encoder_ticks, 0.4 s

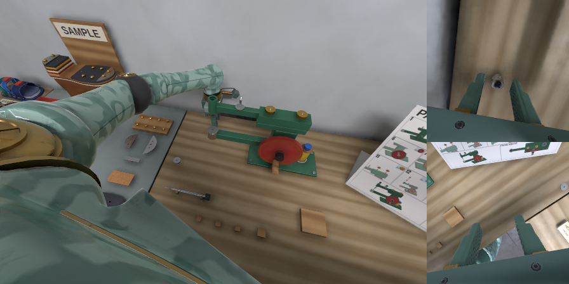R joints 87 71 -65 119 129 -121 89, 428 -336 323, 20 1 -98, 0 -100 -1, 49. L joints 66 38 -73 50 102 -84 -34, 571 363 34, 4 -10 -99, -92 -38 0, 38. Torso joints 373. Base. Head 36 52. Camera 115 44 602, 50 36 -79, 59 -81 0
3033,2853,1309,3407,3510,676,3055,49,2795,2475,1222,2617,3213,1094,1663,38,373,0,0,2048,2459,2641

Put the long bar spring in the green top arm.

3033,2854,1309,3407,3510,677,3055,49,2785,2459,1225,2587,3205,1111,1641,38,373,0,0,2048,2459,2641
